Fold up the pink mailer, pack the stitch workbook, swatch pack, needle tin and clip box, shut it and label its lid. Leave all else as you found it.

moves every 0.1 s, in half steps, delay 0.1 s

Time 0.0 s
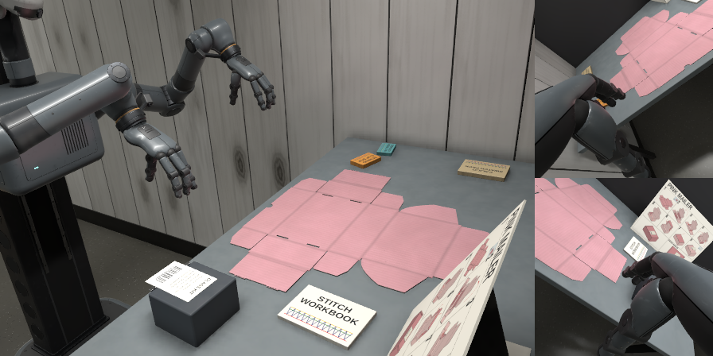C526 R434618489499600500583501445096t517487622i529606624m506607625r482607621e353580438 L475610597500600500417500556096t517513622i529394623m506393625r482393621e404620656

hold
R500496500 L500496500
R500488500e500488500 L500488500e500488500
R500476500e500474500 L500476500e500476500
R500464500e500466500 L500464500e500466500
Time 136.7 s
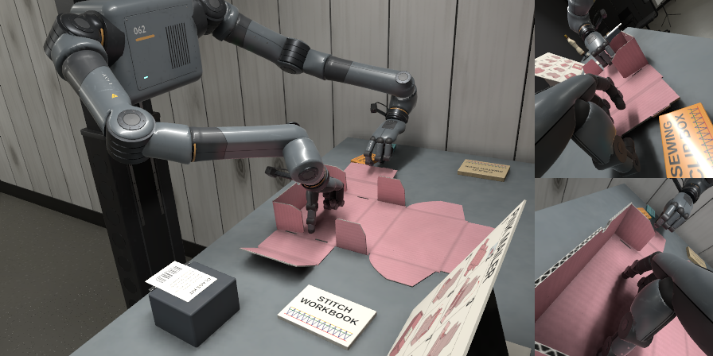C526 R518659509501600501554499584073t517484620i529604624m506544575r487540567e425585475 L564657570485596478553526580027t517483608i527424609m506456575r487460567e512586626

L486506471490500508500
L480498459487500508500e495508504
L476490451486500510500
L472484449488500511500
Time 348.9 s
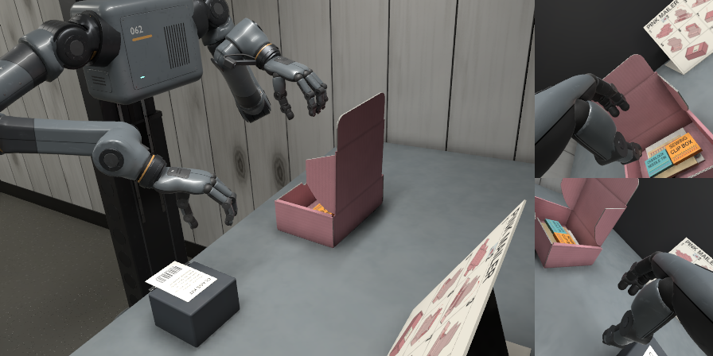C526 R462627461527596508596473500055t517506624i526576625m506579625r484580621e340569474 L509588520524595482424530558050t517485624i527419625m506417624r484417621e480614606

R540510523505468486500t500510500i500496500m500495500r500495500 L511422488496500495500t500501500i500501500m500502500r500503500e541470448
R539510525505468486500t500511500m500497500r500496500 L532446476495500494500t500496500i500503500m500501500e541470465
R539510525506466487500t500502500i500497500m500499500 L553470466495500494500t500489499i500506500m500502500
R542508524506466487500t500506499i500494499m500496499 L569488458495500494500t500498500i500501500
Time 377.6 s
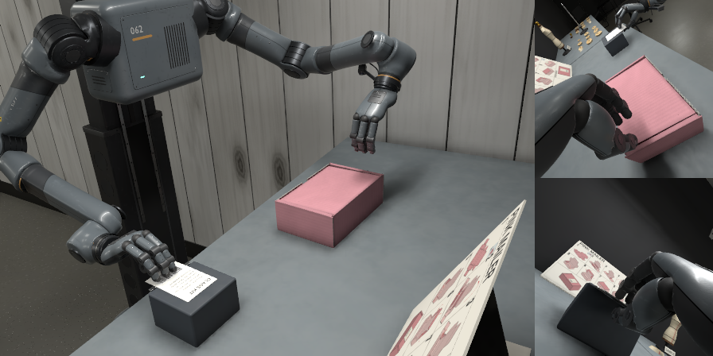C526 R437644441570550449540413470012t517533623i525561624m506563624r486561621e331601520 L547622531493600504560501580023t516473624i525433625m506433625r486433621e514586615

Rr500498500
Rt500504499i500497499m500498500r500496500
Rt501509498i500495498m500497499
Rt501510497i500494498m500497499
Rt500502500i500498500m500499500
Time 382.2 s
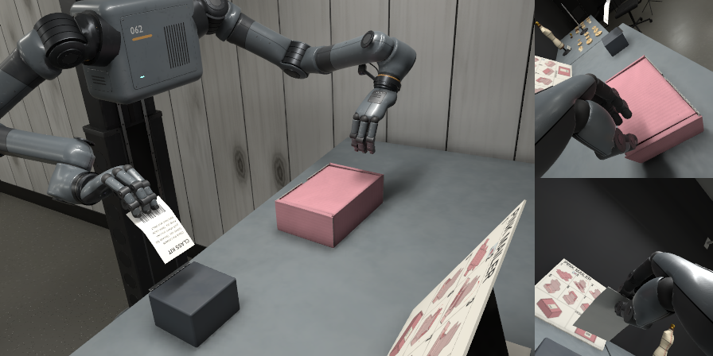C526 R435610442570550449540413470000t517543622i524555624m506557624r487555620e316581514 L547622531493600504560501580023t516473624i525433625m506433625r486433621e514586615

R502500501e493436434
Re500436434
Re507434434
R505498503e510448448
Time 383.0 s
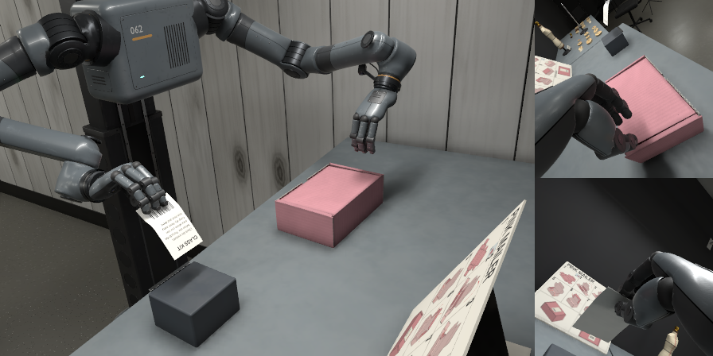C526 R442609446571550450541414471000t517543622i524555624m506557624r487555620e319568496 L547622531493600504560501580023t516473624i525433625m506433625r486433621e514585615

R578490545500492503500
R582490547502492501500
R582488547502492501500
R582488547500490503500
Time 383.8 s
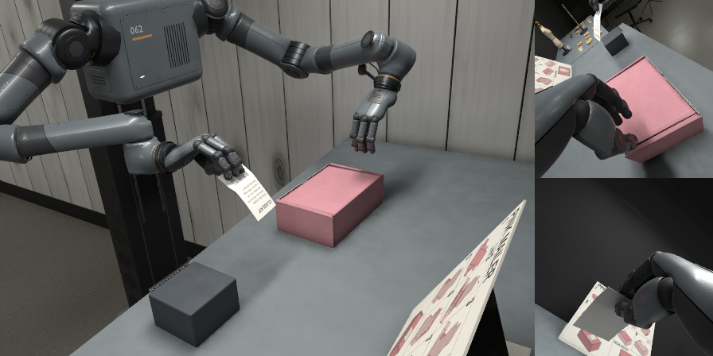C526 R477605468574552458546415474000t517543622i524555624m506557624r487555620e342586482 L547622531493600504560501580023t516473624i525433625m506433625r486433621e514585615

R564502569500504497500
R560504574500504497500
R559506576498506499500
R561506577500506497500e574568545
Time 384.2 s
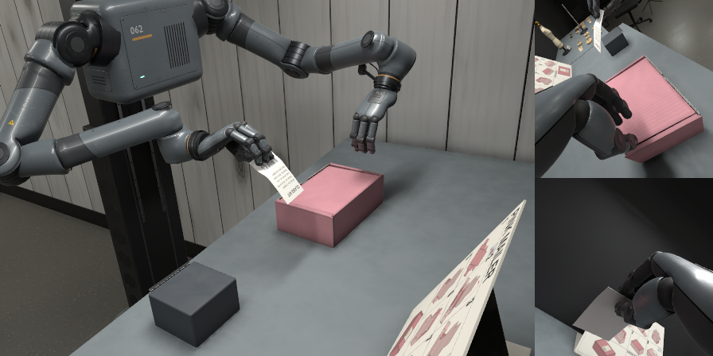C526 R489606482573551455544414474000t517543622i524555624m506557624r487555620e353597485 L547622531493600504560501580023t516473624i525433625m506433625r486433621e514585615

R561506577500506497500
R559506576500506497500i500494498m500498500
R559506576500506497500
R558506575500506497500
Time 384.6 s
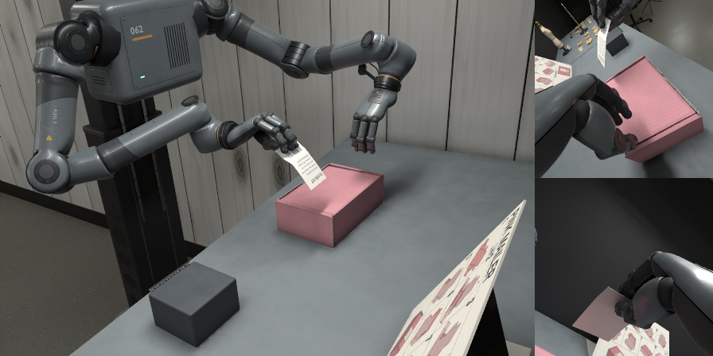C526 R504607500572549451540413472000t517542622i524554624m506557624r487555620e374612498 L547622531493600504560501580023t516473624i525433625m506433625r486433621e514586615

R554506572497506498500
R548506563498506499500
R535504544
R520502527501502498500
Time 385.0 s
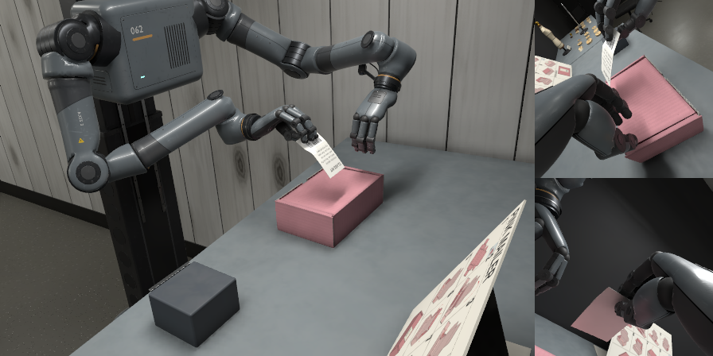C526 R515609513570548447538412472000t517542622i524554624m506557624r487555620e388616508 L547622531493600504560501580023t516473624i525433625m506433625r486433621e514586615

hold
hold
R498500499
hold
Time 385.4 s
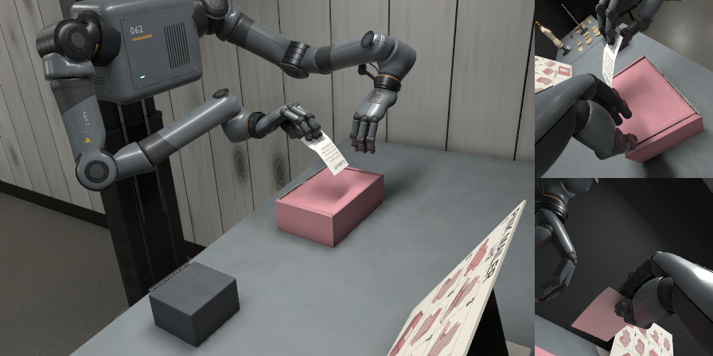C526 R515609515570547447537412471000t517542622i524554624m506557624r487555620e389616509 L547622531493600504560501580023t516473624i525433625m506433625r486433621e514586615

R500502500
R503508500
R506518499
R507528497m500497498
R507538497 L496502495
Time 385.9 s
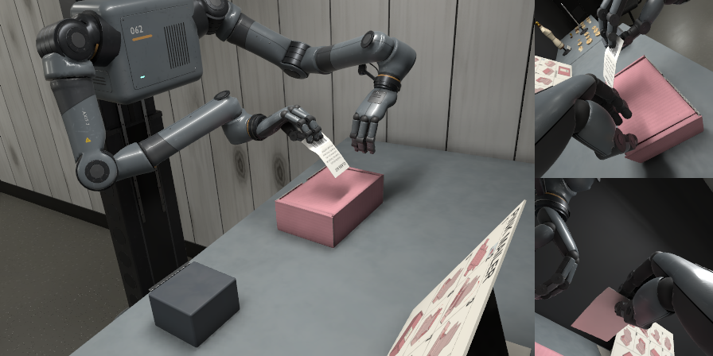C526 R516611514570547447537412471000t517542622i524554624m506557624r487555620e390616510 L547622531493600504560501580023t516473624i525433625m506433625r486433621e514586615

R504544501 L487504484
R499546504 L475508466
R491546509 L461512448
R485544511 L452516437
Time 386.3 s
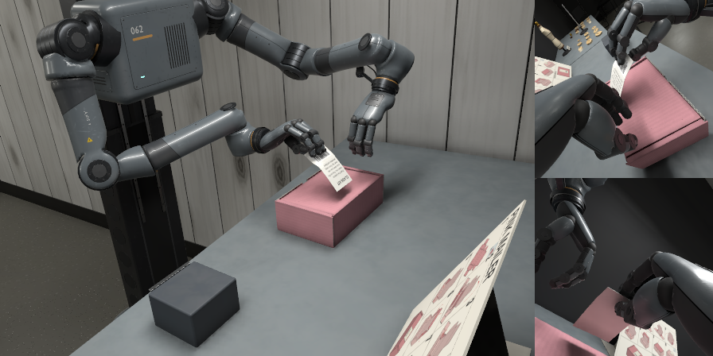C526 R517621515570547447537412471000t517542622i524554624m506557624r487555620e389617511 L544623526492600504560502580023t516473624i525433625m506433625r486433621e513587611

R484544513 L446518430
R485542511 L449520433
R488538511 L457524443
R491532509 L466530454500500500500
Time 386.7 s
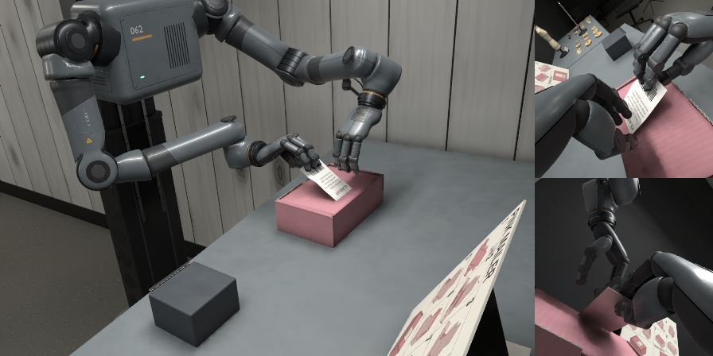C526 R514629517570547447537412471000t517542622i524554624m506557624r487555620e388617513 L533627513493600504560501580023t516473624i525433625m506433625r486433621e511589604

R494520505 L477534469
R496510502 L487532484
Re503498492 L493526493
L497516498
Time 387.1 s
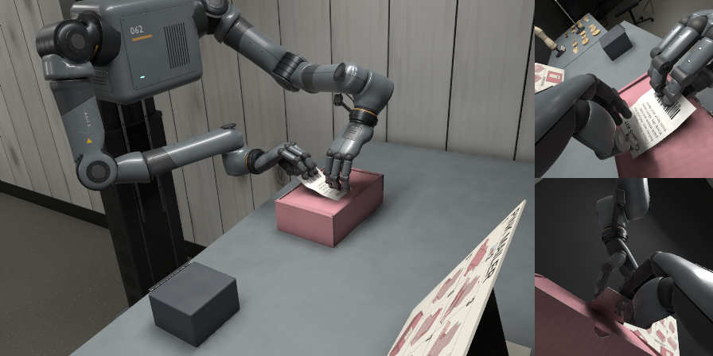C526 R512635518570547447537412471000t517542622i524554624m506557624r487555620e387618513 L528634506492600504560501580023t516473624i525433625m506433625r486433621e508591599

L498506499
hold
hold
hold
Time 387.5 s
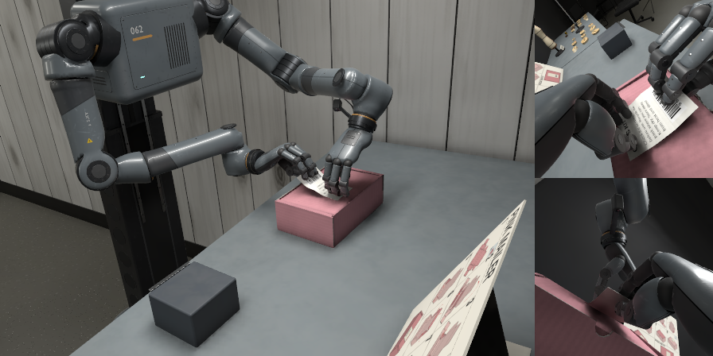C526 R512634518570547447537412471000t517542622i524554624m506557624r487555620e388618513 L528636505492600504560501580023t516473624i525433625m506433625r486433621e507591599

hold
L500502500
Ri500493497m500498499 L500508500
L500512500
L500514500
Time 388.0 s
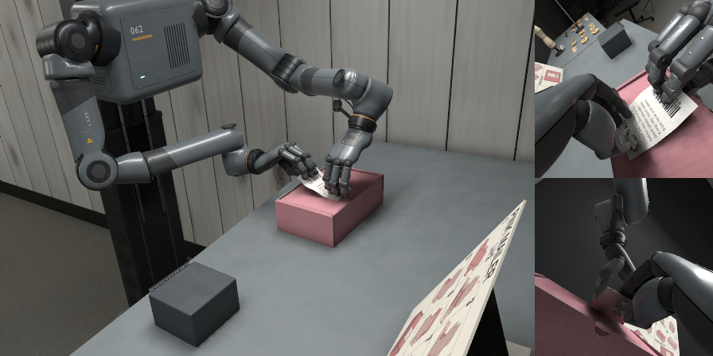C526 R512634518570547447537412471000t517542622i524554624m506557624r487555620e388618513 L528636505493600504560501580023t516473624i525433625m506433625r486433621e507591599

L499516502
L500518503t500499500
Lm500498501
L502520501
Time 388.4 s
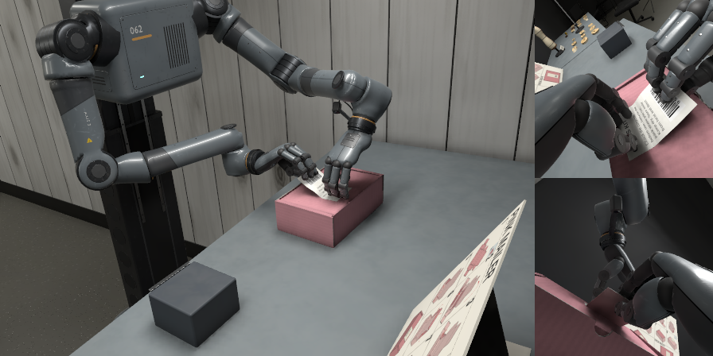C526 R512635518570547447537412471000t517542622i524554624m506556623r487555620e388617513 L527637505493600503560502580024t517474624i525433625m506434624r486433621e507592599

L502520501502500501500
Lt500498500
hold
Lm500497502
hold
Rm500499501 L500522503
hold
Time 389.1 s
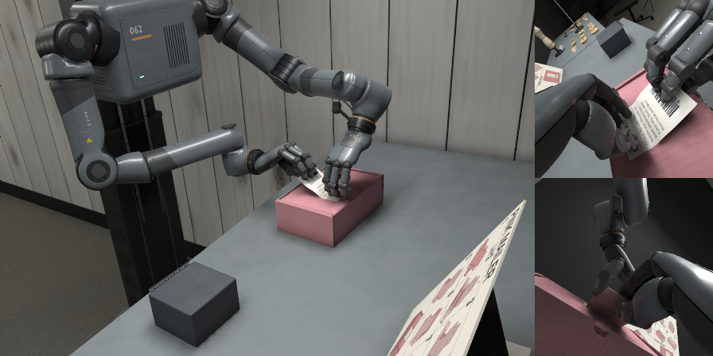C526 R512634518570547447537412471000t517542622i524554624m506556624r487555620e388617513 L528637505494600503561501580024t517474624i525433625m506434624r486433621e507591598

R502498501t501504499i500496499 Lm500496503
R502496501t500501500i500499500m500500499 Lt500497500
R503494500t500499500i500501500
R504494498m500502499r500501500
R504496498t500502500i500499500m500500499r500499500 Lm500495503
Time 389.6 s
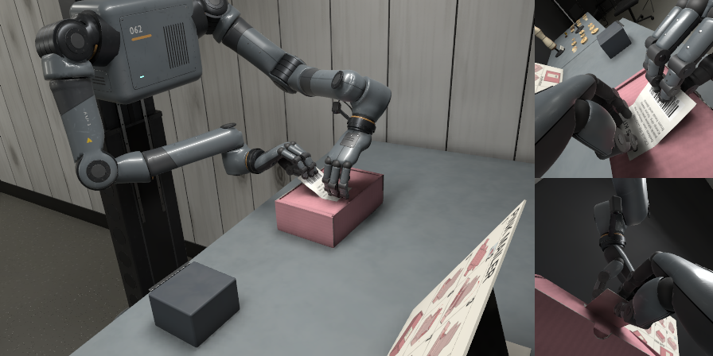C526 R512634518570547447537412471000t517540623i524554624m506556623r487555620e388617512 L528637505494600503560501580023t517474624i525433625m506434624r486433621e507592599

R504496498t500501499i500501500m500501500r500501500
R504496498t500498499i500504500m500504500r500504500
R504496498t500490500i501510500m500509501r499510500 Lt499497499
R504496498t501494500i500505501m500504501r500505501 Lm500494503
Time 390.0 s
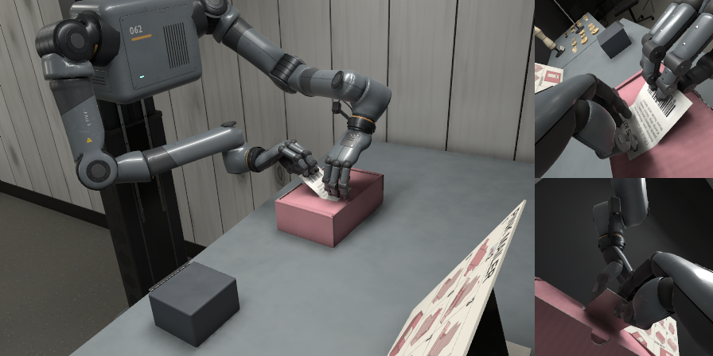C526 R513632518570547447537412471004t517537623i524557624m506559623r486557620e388617512 L528637505494600503560502580023t517474624i525433625m506434624r486433621e507592599

R504496498t501489500i501508501m500507501r499508501
Rt501490500i501506501r500506501
Rt501490500
R501502498t501493500i500503500m500502500 Lt500498500m500493504
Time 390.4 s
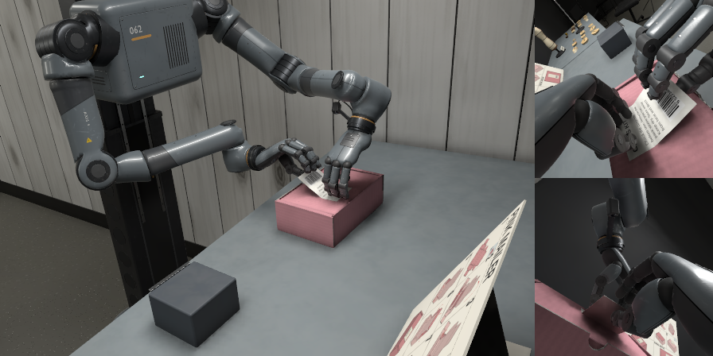C526 R513631518570547447537412471025t517525623i525566625m506566624r486567621e388617512 L527637505494600502560502580022t516472623i525433625m506435624r486433621e507592599

R496502502
R491502506t501499500 Lm500492504
R486500512t500502500 Lt500499500
R479498519t500504500
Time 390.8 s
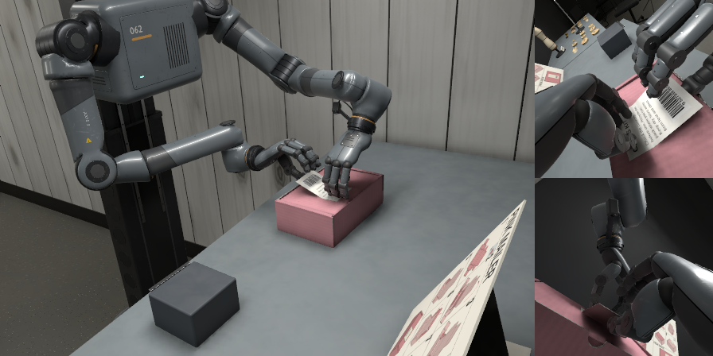C526 R512632518570547446537412471033t518518623i525568625m506568624r486568621e387618513 L527637505493600503561502580022t517472623i525433625m506435624r486433621e507592599

R470498525t499506500 Lm500491504
R464500526t500506500 L502522504
R464504526 L502520504t499501500
R469512527502500504500t500502500 Lt500502500
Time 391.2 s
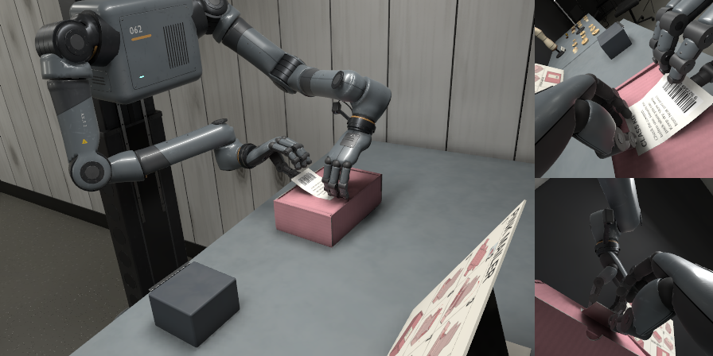C526 R506631523570547447537412471028t517524624i525568625m506568624r486568621e383618514 L527637505493600502560502580021t517471623i525433625m506433625r486433621e507592599

R477522523504500508500 L502522504
R482534519508500513500 L502524504t500503501
R491546516513500516500e495502511
R498554513515500518500
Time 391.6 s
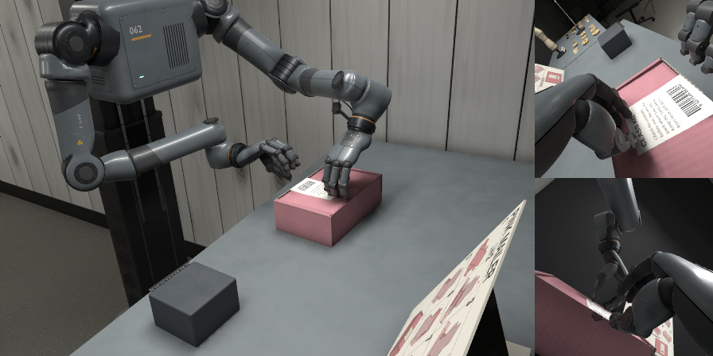C526 R499637529567554449543416467026t517525624i525568625m506568624r486568621e378619517 L527637505493600502560503580022t517472623i525433625m506433625r486433621e507592599

R503550510513500516500
R505542506511500515500 Lt500504500
R510528497508500510500 Lm500491503
R513514492504500505500
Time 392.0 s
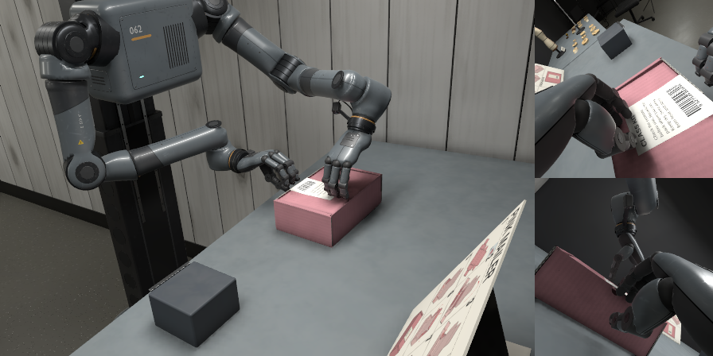C526 R499647531560565454552424460026t517525624i525568625m506568624r486568621e378619520 L527637505493600502560502580022t517472623i525433625m506433624r486433621e507592599

R514506490 Lt499504501
R510502492
hold
R504502498
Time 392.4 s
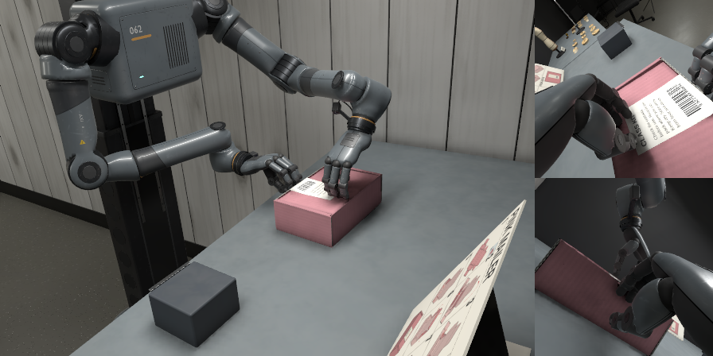C526 R501648530559566455553425460026t517525624i525568625m506568624r486568621e380619520 L527637505493600502560502580022t517472623i525433625m506433624r486433621e507592599

Lt499505501m500492504
hold
hold
Lt499506501
R505504496
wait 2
R499500494m500501501 Lm500491504
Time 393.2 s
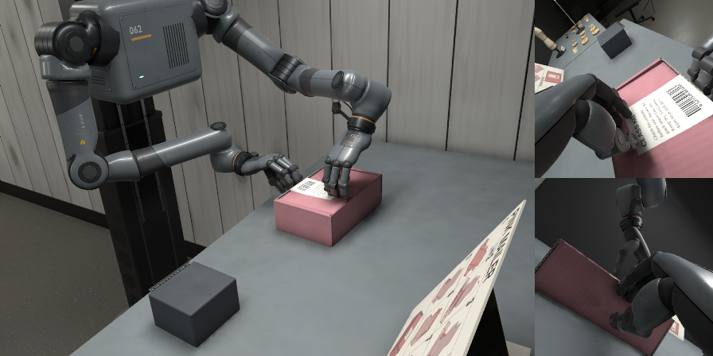C526 R501648530560566455553425460025t517525624i525568625m506567624r486568621e380619520 L527637505493600502560502580023t517473623i525433625m506433624r486433621e507592599

R491496491 Lt499506501
R480490483
R470484477
R469480468
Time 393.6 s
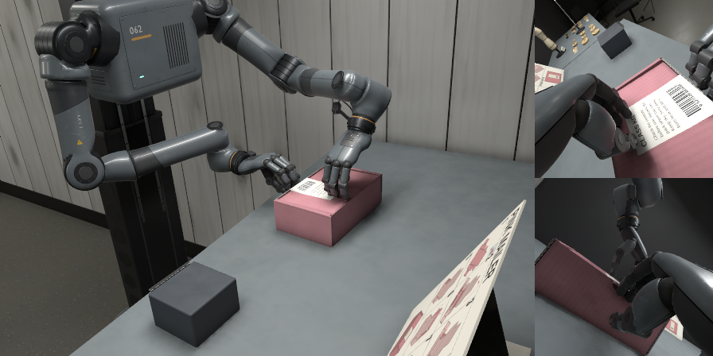C526 R498646528559567455553425460026t517525624i525568625m506568625r486568621e374619517 L527637505493600502560502580023t517473623i525433625m506433624r486433621e507592599

R470476459
R476476451e468486465
R484478450e475486466
R496484451500502500500e486490471 Lt499506501
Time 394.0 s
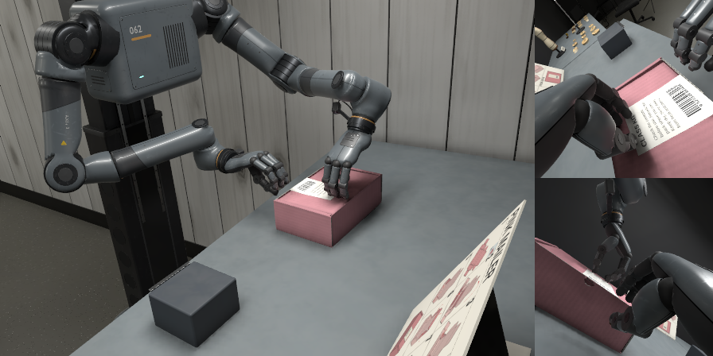C526 R491641519560567455553425460026t517525624i525568625m506568625r486568621e367616510 L527637505493600502560502580023t517473623i525433625m506433624r486433621e507592599

R507492459e498494479
R516502470 Lt499506501m500490504
R519512479 L502524504
R514514488
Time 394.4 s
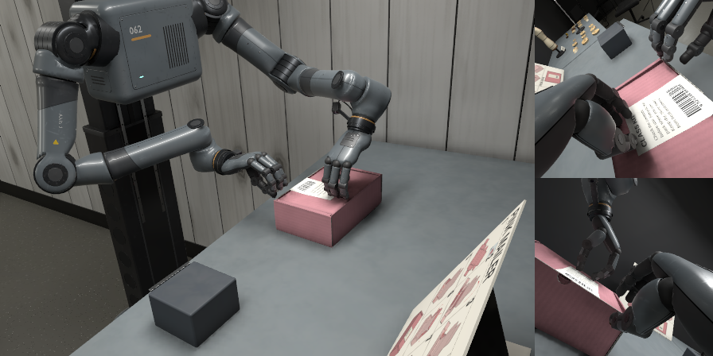C526 R492639512559567455553425459026t517525624i525568625m506568625r486568621e368615507 L527637505493600502560502580023t517473623i525433625m506434624r486433621e507592599

R506512495
R504508498
Lt499507501
hold
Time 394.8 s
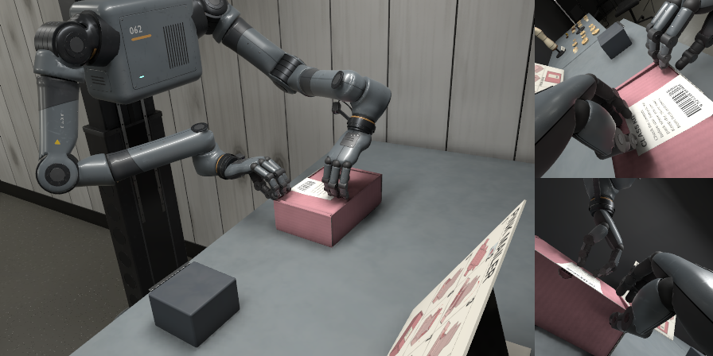C526 R493641511559566454552425459026t517525624i525568625m506568625r486568621e368615507 L527637505493600502560502580023t517473624i525433625m506434624r486433621e507592599

hold
R504506498
R504510498 Lm500489504
R503514500
R503516500
